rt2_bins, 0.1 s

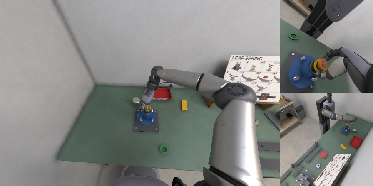R 434 -19 184, 0 1 -100, -88 48 0, 45, tips 13 11 104, 20 68 105, 5 68 105, -8 34 55. Base. Head 4 49. Camera 130 4 646, 66 5 -75, 7 -100 0

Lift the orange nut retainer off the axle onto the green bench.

0 128 128 128 128 128 128 116 128 129 128 128 126 128 128 126 128 128 128 128 128 128 128 128 128
